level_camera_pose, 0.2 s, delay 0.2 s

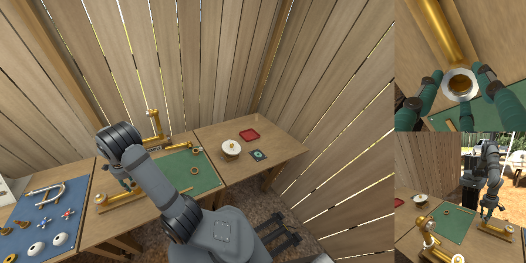R -354 704 357, -1 100 0, -65 0 76, 52. Base. Camera 809, 0 66 75, 100 0 0
R412676339499600500435500576052 B500500500

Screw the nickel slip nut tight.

R412676340499600500521500598049
